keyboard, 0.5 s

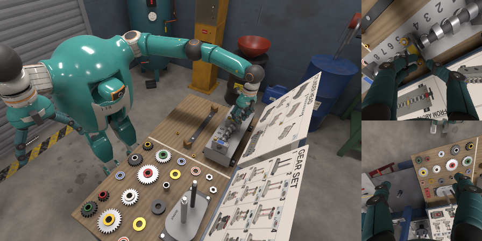R -337 424 348, 0 100 0, 69 0 73, 126, tips 0 -75 146, 12 74 147, -12 74 147. L 283 650 683, -1 100 -1, 93 1 37, 16, tips 0 17 146, 12 -16 147, -12 -16 146. Base. Camera 1629, 1 70 72, 100 -1 0

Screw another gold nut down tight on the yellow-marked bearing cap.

L> a2 f2 i1 q62
